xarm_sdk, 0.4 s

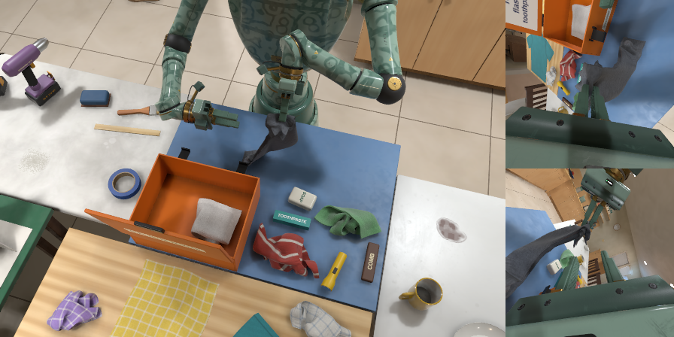R 454 -70 255, 0 100 0, 18 0 98, 41. L 411 70 264, 61 1 -79, -79 -3 -61, 6. Base. Camera 1177 200 1368, -46 -14 -88, -25 97 -2
right.set_servo_cartesian([454.4, -70.1, 255.2, 90.1, -10.1, -179.7])
right.set_gripper_position(319)
left.set_servo_cartesian([410.7, 70.4, 264.4, -142.2, -0.9, -88.2])
left.set_gripper_position(50)
base.move(0.0, 0.0, 0.0)

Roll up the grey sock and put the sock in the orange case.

right.set_servo_cartesian([456.3, -60.9, 254.6, 89.9, -5.5, -179.7])
left.set_servo_cartesian([410.1, 71.3, 270.5, -139.9, 0.1, -89.6])
left.set_gripper_position(58)
base.move(-0.2, -0.1, 0.0)
